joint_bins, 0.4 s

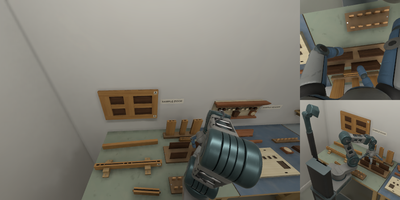R joints 23 12 -23 140 0 63 -71, 380 -176 197, 0 0 -100, 80 60 0, 59, tips 0 -36 158, 124 0 138, 0 42 158, -124 0 138. Torso joints 589. Base. Camera 30 158 784, 85 -5 -52, -5 -100 0

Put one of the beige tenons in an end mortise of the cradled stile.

79 231 132 146 128 106 107 50 128 136 126 128 128 128 128 116 125 128 128 128 128 128 128 128
